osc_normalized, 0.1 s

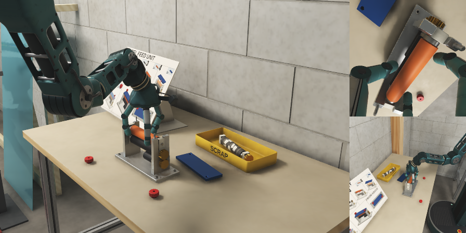R 543 94 107, -1 1 -100, -96 26 1, 79, tips 0 -28 153, 50 29 153, -50 29 153. Base. Camera -306 -620 552, 77 55 -33, 58 -82 0

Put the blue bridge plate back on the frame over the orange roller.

[0.000, 0.000, 0.010, 0.000, 0.000, 0.000, -0.02, 0.000, -0.099, -0.001, -0.067, -0.038, 0.000, 0.067, -0.038, 0.000, 0.000, 0.000, 0.000]
